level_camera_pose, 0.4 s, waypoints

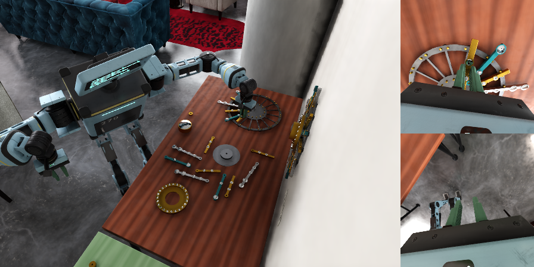R -584 922 597, 0 100 -1, -83 0 -56, 26. L 251 1057 1103, -1 100 -1, -76 0 65, 11. Base. Camera 1120, 0 74 67, 100 0 0
R354730399500600499417500444026 L563764526499600499424500565011 B500500500

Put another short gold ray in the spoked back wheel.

L565771527500600499425500566000
